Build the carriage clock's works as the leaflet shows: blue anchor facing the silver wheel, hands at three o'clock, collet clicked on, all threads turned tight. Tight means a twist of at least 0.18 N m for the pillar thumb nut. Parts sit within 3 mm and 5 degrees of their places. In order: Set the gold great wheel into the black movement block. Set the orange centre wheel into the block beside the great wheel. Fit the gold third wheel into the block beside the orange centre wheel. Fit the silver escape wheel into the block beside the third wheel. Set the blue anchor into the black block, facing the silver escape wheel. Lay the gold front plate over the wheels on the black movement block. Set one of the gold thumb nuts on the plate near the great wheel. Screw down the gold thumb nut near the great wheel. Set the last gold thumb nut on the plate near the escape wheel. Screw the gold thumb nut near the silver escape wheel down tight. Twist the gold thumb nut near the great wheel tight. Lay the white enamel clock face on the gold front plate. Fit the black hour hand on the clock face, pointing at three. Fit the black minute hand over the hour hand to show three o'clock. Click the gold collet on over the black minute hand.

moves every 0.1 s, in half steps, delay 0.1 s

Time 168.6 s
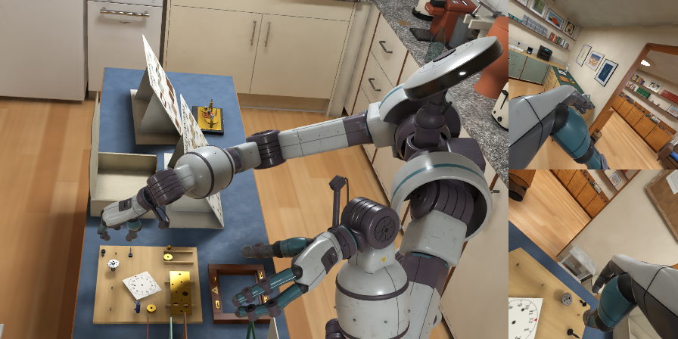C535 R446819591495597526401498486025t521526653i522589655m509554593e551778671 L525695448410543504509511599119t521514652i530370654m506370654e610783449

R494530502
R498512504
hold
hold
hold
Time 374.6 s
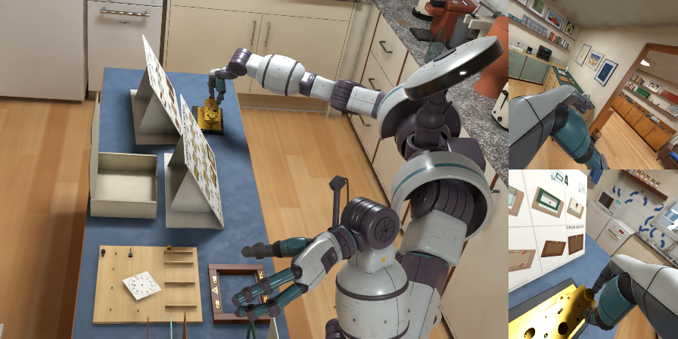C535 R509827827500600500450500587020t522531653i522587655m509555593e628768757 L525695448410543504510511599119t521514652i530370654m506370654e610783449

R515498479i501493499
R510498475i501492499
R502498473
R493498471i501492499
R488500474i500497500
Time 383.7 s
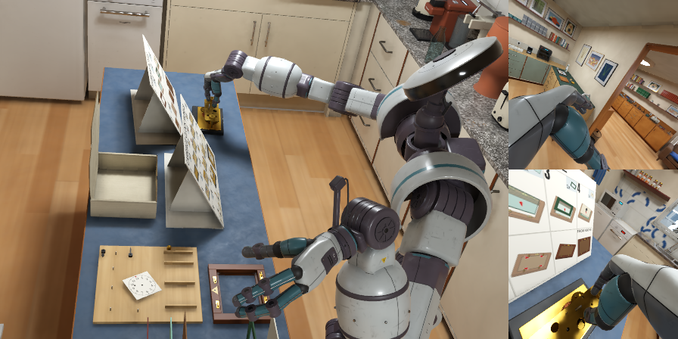C535 R504827820501600500450501586017t522531653i523583654m509555593e626769756 L525695448410543504509511599119t521514652i530370654m506370654e610783449

R498500523i499504501
R503500524
R510500522
R514500517
R519498514i500499500
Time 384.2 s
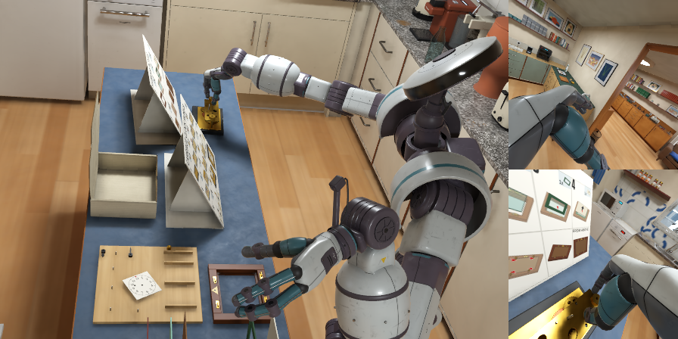C535 R504827825501600500449501586019t522531653i522587655m509555593e623769755 L525695448410543504509511599119t521514652i530370654m506370654e610783449

R521500510i500498500
R522498505i500497499
R521500496i501496499
R520500490
R517500486i501494499
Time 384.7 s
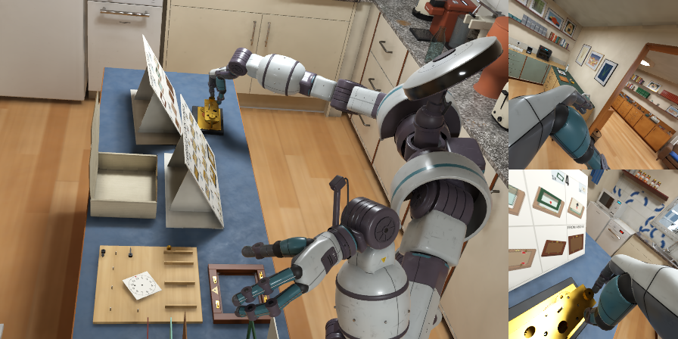C535 R510827827501600501450500586020t522531653i522588655m509555593e629768758 L525695448410543504510511599119t521514652i530370654m506370654e610783449

R514498481i501493499
R508500476i501492499
R502500473
R494500473i501492499
R489500476
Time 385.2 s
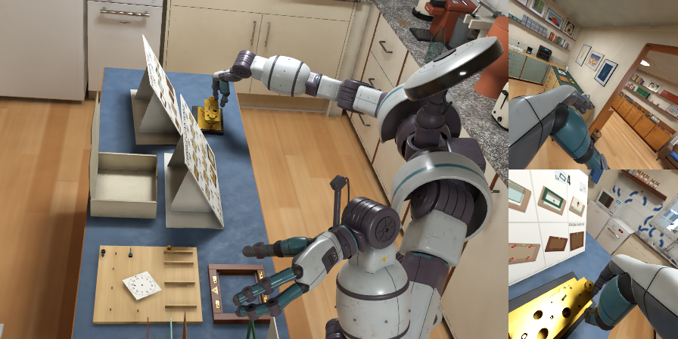C535 R513827823501600501450500587018t522531653i523584655m509555593e634767759 L525695448410543504510511599119t521514652i530370654m506370654e610783449

R482500476e494500499
R482500483i500501500e492498498
R490500492i500503500
Ri500504501
R501500502
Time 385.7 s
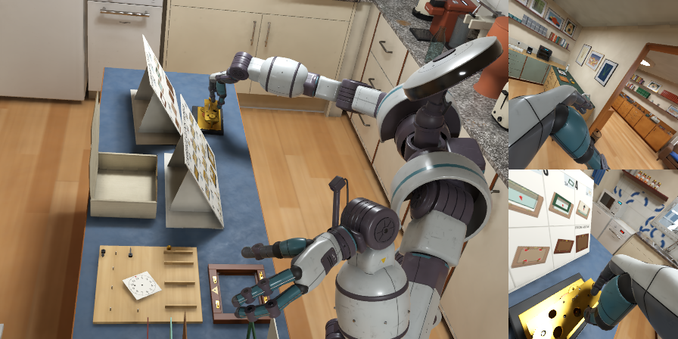C535 R510827818501600500450500586016t522531653i523581654m509555593e633767758 L525696448410543504509511599119t521514652i530370654m506370654e610783449

Ri499503501
R496500500i499504500
R487500499
R480500499i499505500
R475502502
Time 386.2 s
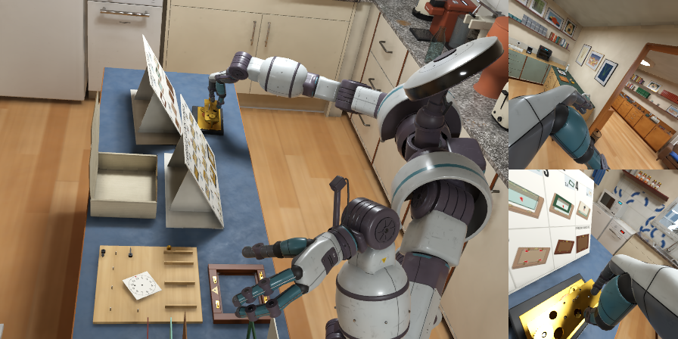C535 R509827818501600500450500586016t522531653i523581654m509555593e632768758 L525695448410543504509511599119t521514652i530370654m506370654e610783449

R477502508i499506501
R481500515i498507502
R486500519i499506501
R491502523i499506501
R497502525i499505501
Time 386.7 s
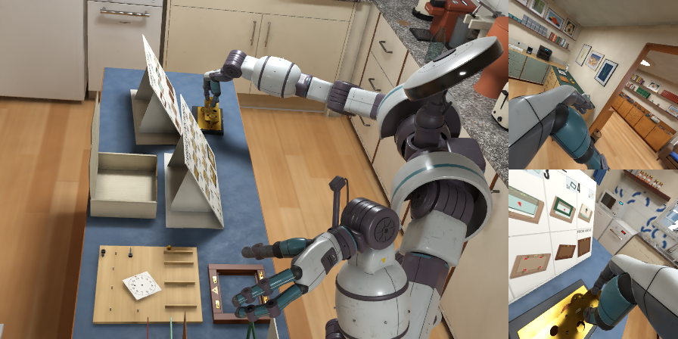C535 R504827821501600500449501586019t522531653i522586655m509555593e625769756 L525695448410543504509511599119t521514652i530370654m506370654e610783449

R503500524
R509500521i499500500
R512500516i501496499
R512500511
Ri501496499
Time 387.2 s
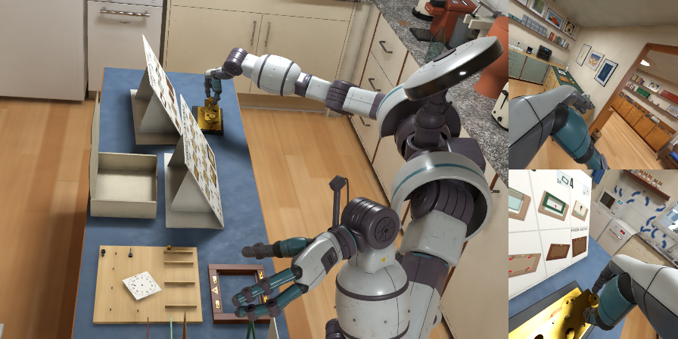C535 R506827826501600500449500586020t522531653i523587655m509555593e624768756 L525695448410543504509511599119t521514652i530370654m506370654e610783449

hold
R500500500i500496500
hold
R506498501
R515500505i500496499
R521500503
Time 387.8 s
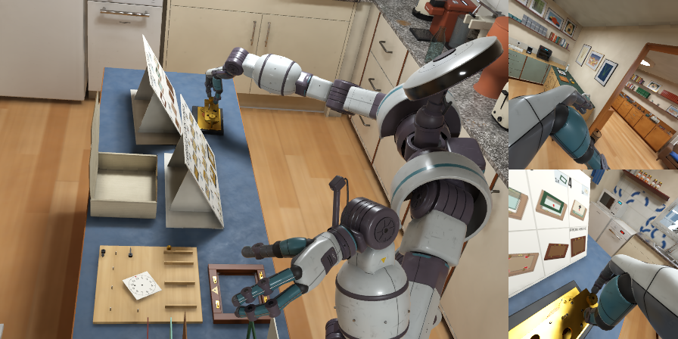C535 R506827827501600500449500586019t522531653i523586655m509555593e625768756 L525695448410543504509511599119t521514652i530370654m506370654e610783449

R525500498i500495499
R525500491
R521498484i501494499
R515500479500500500500
R510500475i501494499
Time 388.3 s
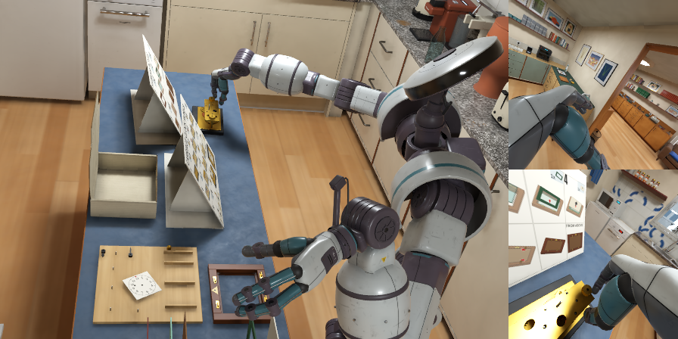C535 R512827826501600501450500587019t522531653i522586655m509555593e631767758 L525695448410543504510511599119t521514652i530370654m506370654e610783449

R502502473
R494500473i500495499
R488502474
R482500476i500499499
R478500481
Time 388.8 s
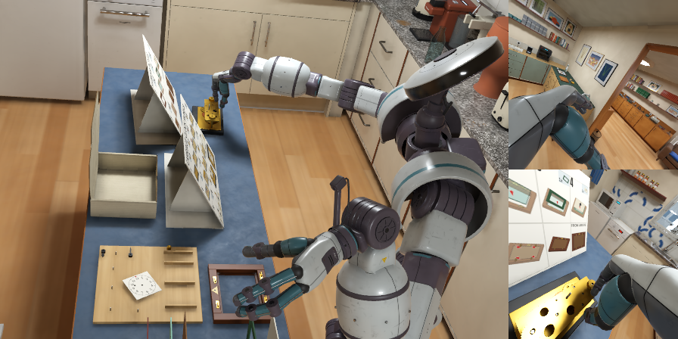C535 R512827820501600501450500587016t522531653i523580654m509555593e635767759 L525695448410543504509511599119t521514652i530370654m506370654e610783449

R476500489i499504501
R476502496
R478500502
R479500509i500503500
R481500515i500504500
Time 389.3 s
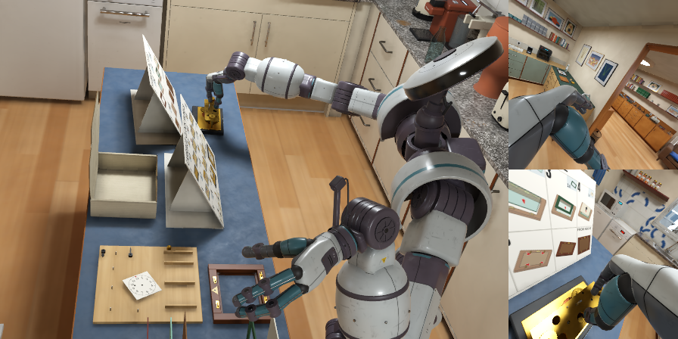C535 R506827818501600500450500586016t522531653i523581654m509555593e629769757 L525695448410543504509511599119t521514652i530370654m506370654e610783449

R485500517i499505501
R490502521
R496500524
R503500524
R510500522
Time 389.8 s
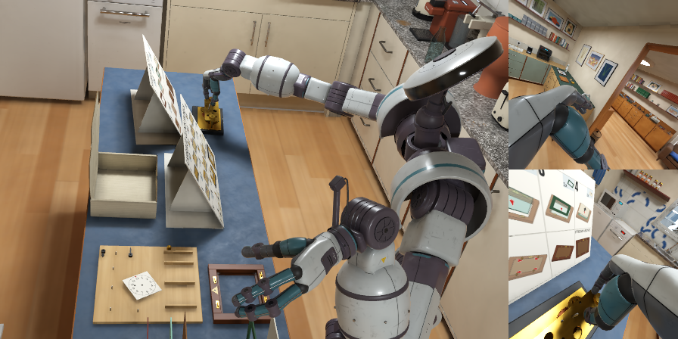C535 R503827823501600500450500586019t522531653i522586655m509555593e623770755 L525695448410543504509511599119t521514652i530370654m506370654e610783449

R515500519i500499500
R513500513
Ri500498499
hold
Ri500497499
hold
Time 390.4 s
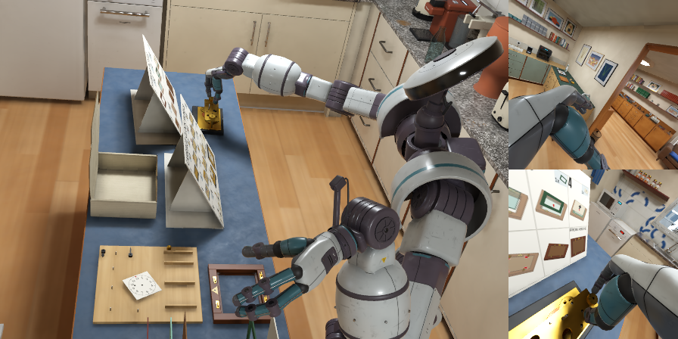C535 R506827827501600501450500586019t522531653i522586655m509555593e624769755 L525695448410543504509511599119t521514652i530370654m506370654e610783449

R506498501
R514498503i500497500
R523498502
R527500497e532488513
R523502492i501495499
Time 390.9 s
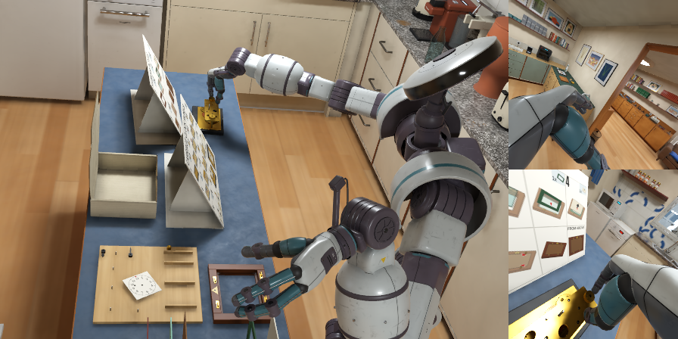C535 R509827827501600501450500586019t522531653i522587655m509555593e626768756 L525695448410543504510511599119t521514652i530370654m506370654e610783449

R520502487
R513502480i501494499
R508500476
R502500473i501494499
R496500472
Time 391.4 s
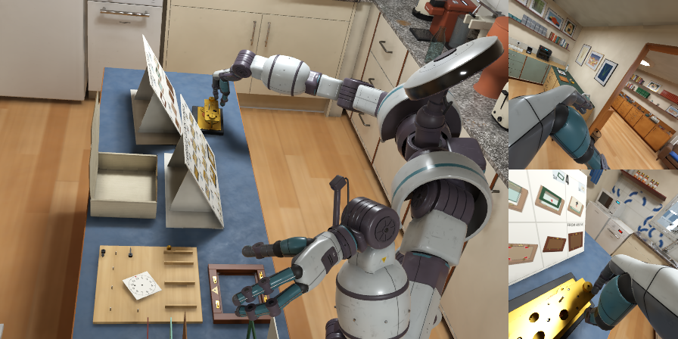C535 R513827823501600501450500587017t522531653i523582654m509555593e634766759 L525695448410543504510511599119t521514652i530370654m506370654e610783449

R489502476
R482502479i500499500
R478500484i500501500
R475500487i500503500
R478500495i500503500
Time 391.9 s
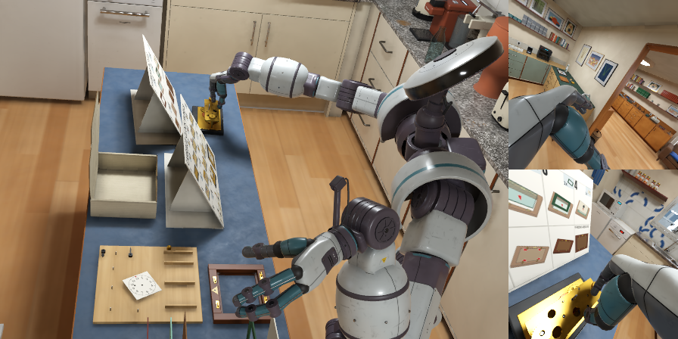C535 R509827818501600501450500586016t522531653i523581654m509555593e632768758 L525695448410543504509511599119t521514652i530370654m506370654e610783449

R478500502i500503501
R479500509i499503501
R480500513
R485502517
R490502521i499502500
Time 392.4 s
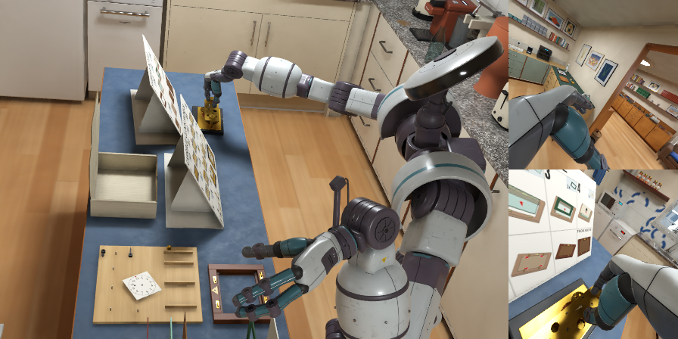C535 R504827820501600500450500586017t522531653i523583655m509555593e626769756 L525695448410543504509511599119t521514652i530370654m506370654e610783449

R497500525i499503500
R503498524
R510498522
R515498519
R514500515i500499500
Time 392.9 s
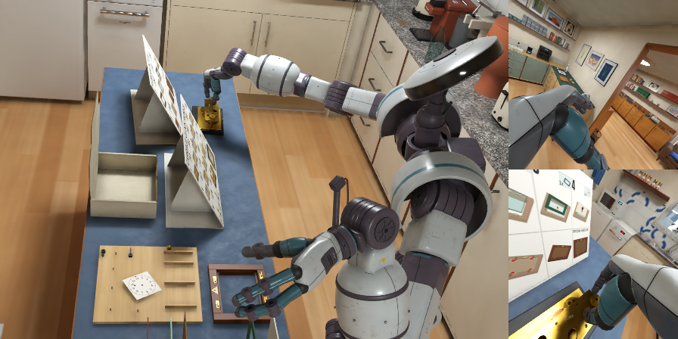C535 R504827825501600500450500586019t522531653i522586655m509555593e623769755 L525695448410543504509511599119t521514652i530370654m506370654e610783449

hold
Ri500498500
Ri500497500
hold
R506500501i500497500
R513502501i500497500
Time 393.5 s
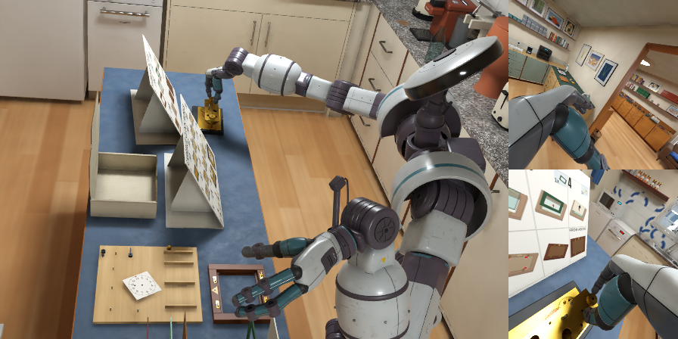C535 R506827827501600501450500586019t522531653i522586655m509555593e624768756 L525695448410543504509511599119t521514652i530370654m506370654e610783449

R520502501501500502500
R522502498i501496499
R522500490
R519498485i501494499
R513498480
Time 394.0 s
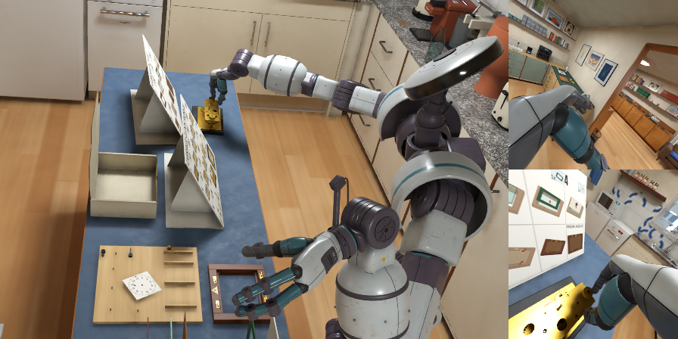C535 R511827827500600502450499586020t522531653i522587655m509555593e630768757 L525695448410543504510511599119t521514652i530370654m506370654e610783449

R507500474i501493499
R503500472i501492498
R496500472
R488502474i500497499e498498501
R480500477i500499500
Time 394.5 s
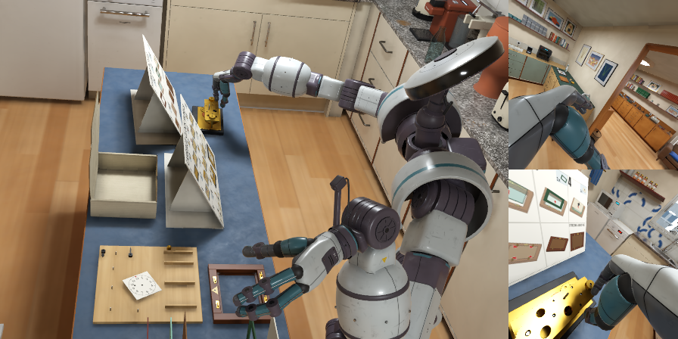C535 R513827821500600502450499587016t522531653i523580654m509555593e635767759 L525695448410543504509511599119t521514652i530370654m506370654e610783449

R476498482i500502501
R478500488i500504501
R478502495
R478500502i499503500
R479502509
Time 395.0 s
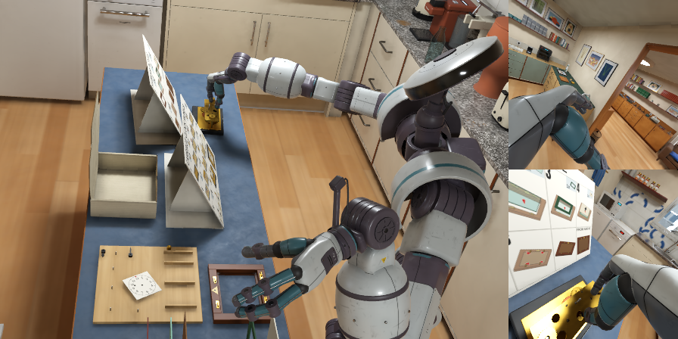C535 R507827818500600501450499586017t522531653i523582654m509555593e631768757 L525695448410543504509511599119t521514652i530370654m506370654e610783449

R480500513
R485500517
R490500521
R496500524
R503500524
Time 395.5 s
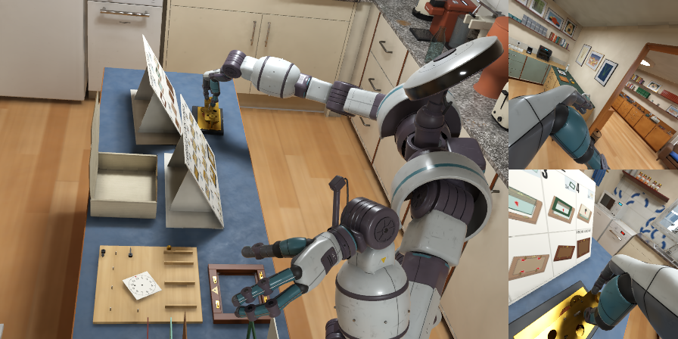C535 R503827822500600501450500586018t522531653i523584654m509555593e624769755 L525695448410543504509511599119t521514652i530370654m506370654e610783449

R510498522
R513498520
R514500515
hold
hold
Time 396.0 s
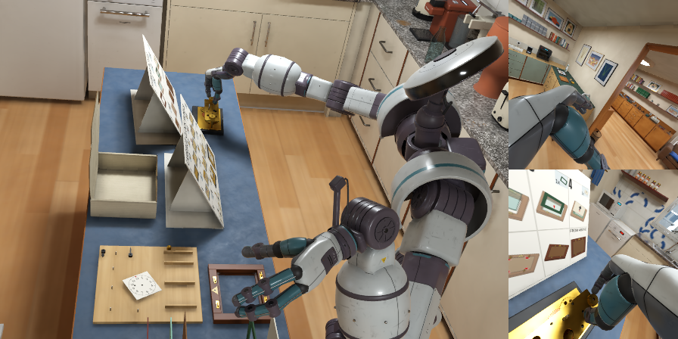C535 R506827827500600501450499586019t522531653i522586655m509555593e624768756 L525695448410543504509511599119t521514652i530370654m506370654e610783449

Ri500498500
hold
R506500501
R514502503i500498500
R521502503i500497500
R524502497499500498500
R522500490
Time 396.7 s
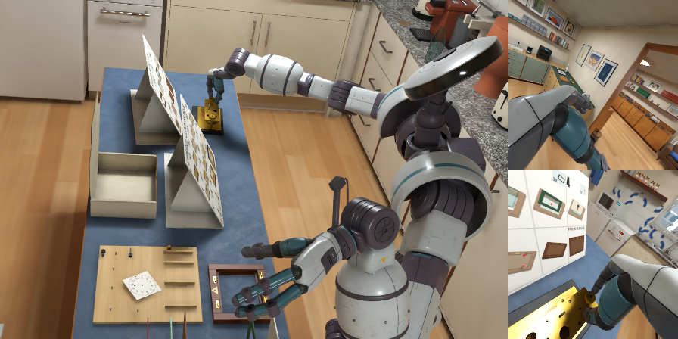C535 R508827827500600501450499586019t522531653i522586655m509555593e627768757 L525695448410543504509511599119t521514652i530370654m506370654e610783449

R519500485i501494499
R515498479
R510500475i501493499
R502500473i501492499
R494498473i501493499
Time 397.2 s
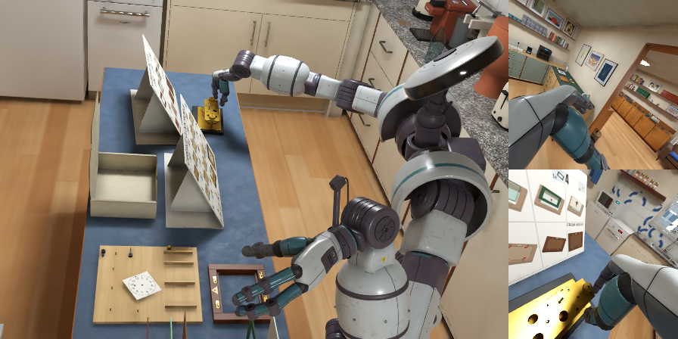C535 R513828825501600501450499587019t522531653i522586655m509555593e634767759 L525695448410543504510511599119t521514652i530370654m506370654e610783449

R488500474
R480500477
R478500484i500502500
R479500490i500504500
R478500495
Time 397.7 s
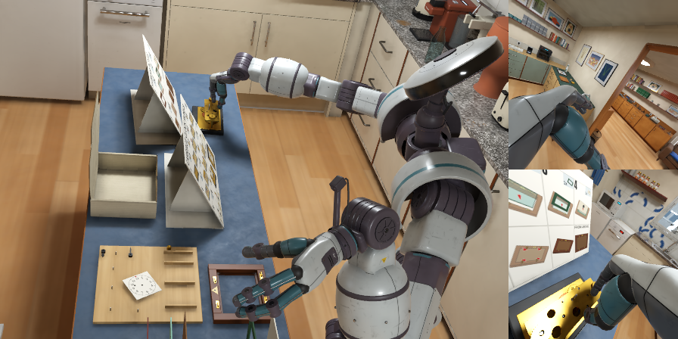C535 R510827818501600501450500586016t522531653i523580654m509555593e633768758 L525695448410543504509511599119t521514652i530370654m506370654e610783449

R477500501i499503500
R478500507
R481500515i499503501
R485502517
R490502521i500501500
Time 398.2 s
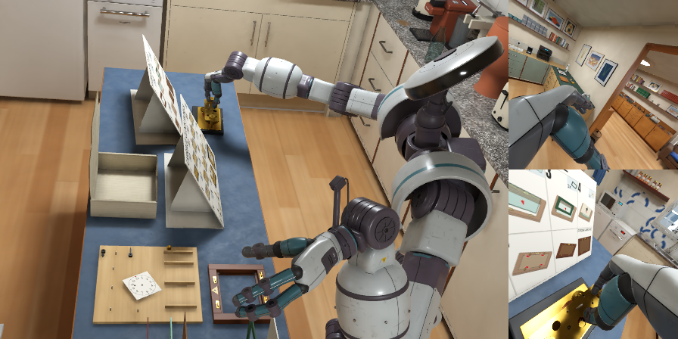C535 R505827819501600501450500586018t522531653i523584655m509555593e626770756 L525695448410543504509511599119t521514652i530370654m506370654e610783449

R498500523
R503498524
R510498522
R513500520
R513502513
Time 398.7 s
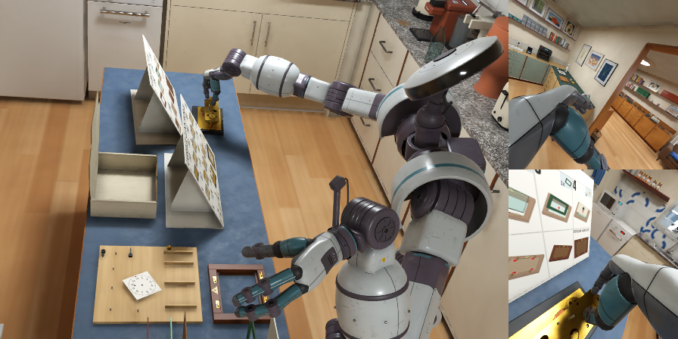C535 R504827825501600501449500586018t522531653i523585655m509555593e623769755 L525695448410543504509511599119t521514652i530370654m506370654e610783449

Ri500499500
R503498501i500498500
hold
hold
R500482500i500497500
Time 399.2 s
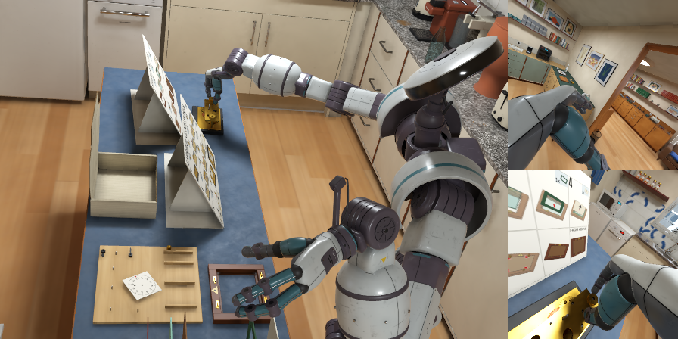C535 R505827827501600501450500586019t522531653i523586655m509555593e624769755 L525695448410543504509511599119t521514652i530370654m506370654e610783449

R503462501e508480512
R510442505
R517440508i499500500
R521448510i500501500
R518462510
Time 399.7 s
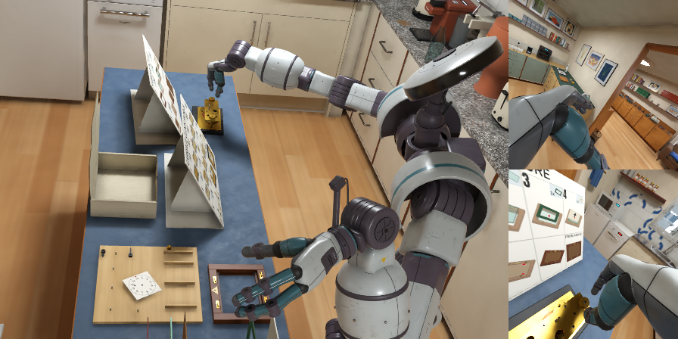C535 R507817828501600501450499586017t522531653i523583655m509555593e627764758 L525695448410543504509511599119t521514652i530370654m506370654e610783449

R513480509
hold
hold
hold
Ri500501500
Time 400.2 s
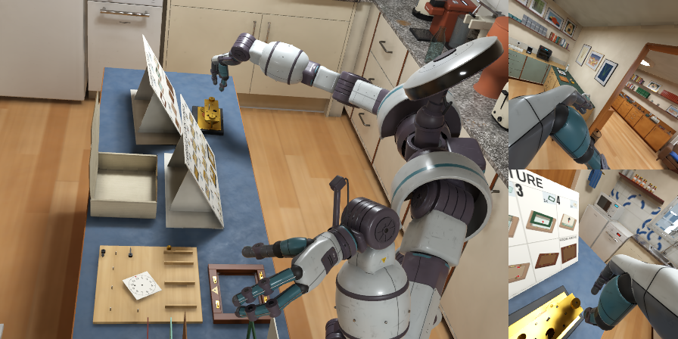C535 R510812829501600501450500586018t522531653i523584655m509555593e629761760 L525695448410543504509511599119t521514652i530370654m506370654e610783449

Rt500496501i500507501m499500505
Rt499482503i501518502m498506527
Rt500471502i504531501m497534552
Rt500462498i509536498m500562553
Rt501471496i506523498m502565532
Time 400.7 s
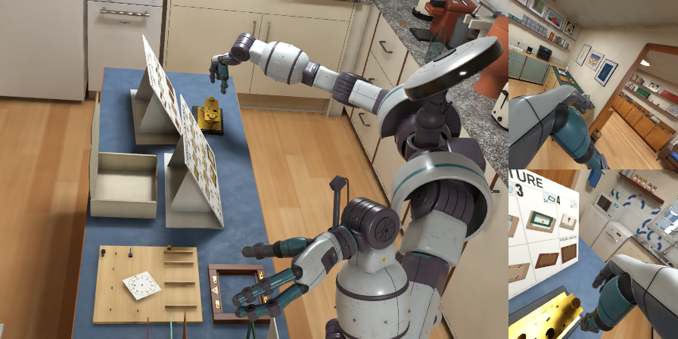C535 R510812829501600501450500586061t521509656i525609657m507572635e629761760 L525695448410543504509511599119t521514652i530370654m506370654e610783449

Ri507513497m502536509
Ri503505498m502520500
hold
hold
R498500501500490500500t500506501i501502499m500498500
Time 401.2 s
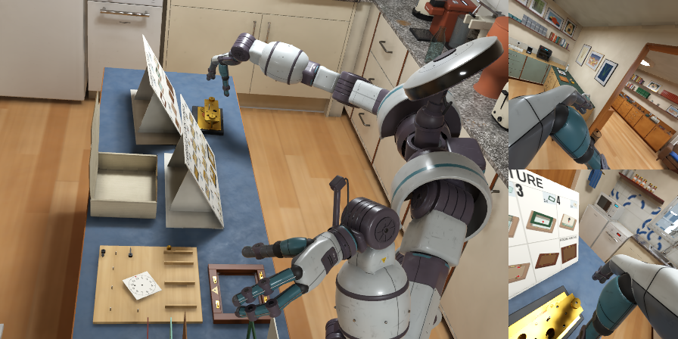C535 R510812829501600501450500586119t522486652i533625655m509629654e629762760 L525695448410543504509511599119t521514652i530370654m506370654e610783449

R497500502501480502500t500510501i501499499m500493500
R496498505501470502500t499512501i501496499m500490500
R495498508501464502500t499511500i500495498m500489500
R495498508501462502500t500511500m500489500
R494498506501460502500t500511500i500495499m500489500
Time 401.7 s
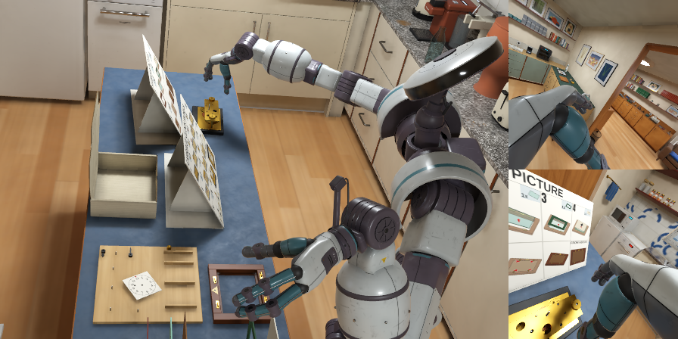C535 R509812830500600502431499572096t521501653i533617655m509618654e631760761 L525695448410543504509511599119t521514652i530370654m506370654e610783449

R494498506501460502500t500511500i500493500m500489500
R493498507501460502500t500511500i500490500m500489500
R494502506501462502500t500511500i500489500m500489500
R494502506498462501500t500511500i500489500m500489500
R494502506498460501500t500509500i500489500m500489500
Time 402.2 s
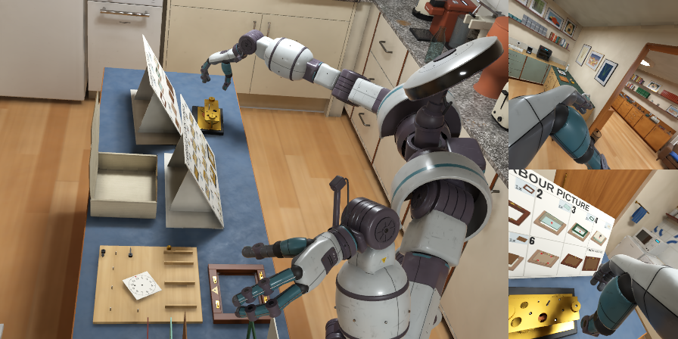C535 R507812831498600503410497543064t521518653i533604654m509600654e629760760 L525695448410543504509511599119t521514652i530370654m506370654e610783449

R494502506500460500500t500508500i500489500m500489500
R494504506500460500500t500508500i500489500m500489500
R494502506500462500500t500507500i500489500m500495500
R494502506500462500500t500502500i500495500m500496500
R494504506500464500500t500502500i500496500
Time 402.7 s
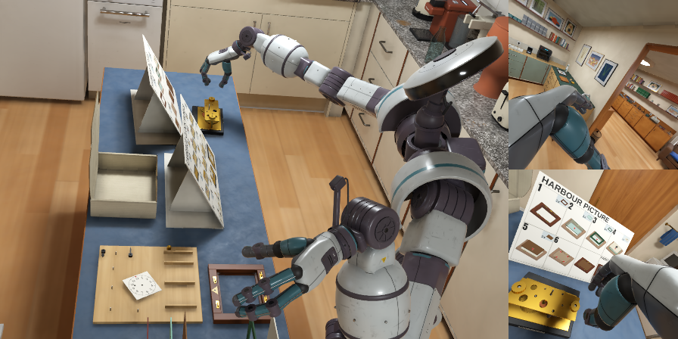C535 R505813833497600501400497509036t521530653i533587655m509586654e616759757 L525695448410543504509511599119t521514652i530370654m506370654e610783449

R496516500500474500500i500499500m500498500
R496528498502486499500t500504499i500498499m500497499
R501522502t500501500i500499500m499500500
Rt500502500m500499500
R501500502500500500500t500499501i500501501m500501501
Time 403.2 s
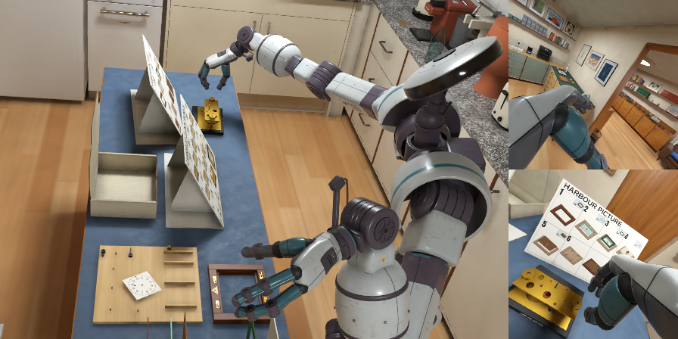C535 R504817833496600501400496493031t521532653i533585654m509583654e603753754 L525695448410543504509511599119t521514652i530370654m506370654e610783449

Ri500499500
Ri500499500m500501500
R501502497
R502514485
R505526471
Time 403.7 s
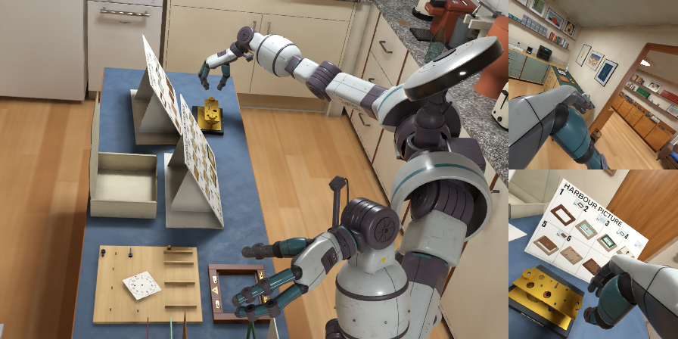C535 R505817832496600501400496493032t521531654i533584655m509584654e605755754 L525695448410543504509511599119t521514652i530370654m506370654e610783449

R503536472
R501536483
R497534492
R498530497
R499518498
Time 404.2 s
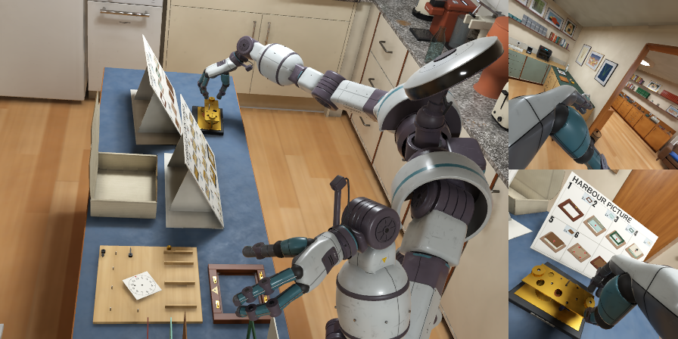C535 R505825828496600501400496493032t521531654i533584655m509584654e610762754 L525695448410543504509511599119t521514652i530370654m506370654e610783449

hold
hold
hold
hold
R501502502498500501500t500505500i500497500m500497500
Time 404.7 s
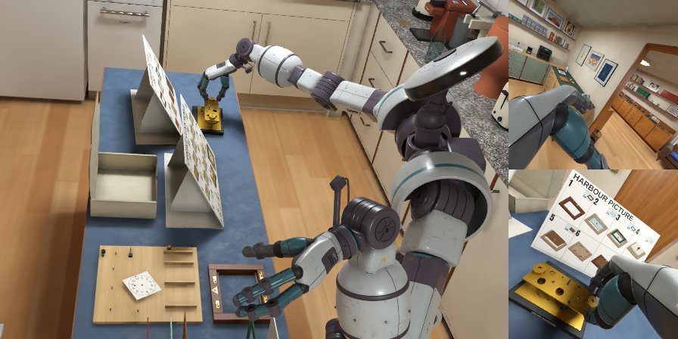C535 R505827828496600501400496493032t521531654i533584655m509584654e609762753 L525695448410543504509511599119t521514652i530370654m506370654e610783449

R502502503t500506500i500495500m500495500
R504502502t500506500m500495500
Rt500506500i500495500m500495500
Rt500505500i500495500m500495500
Rt500502500i500495500m500500499
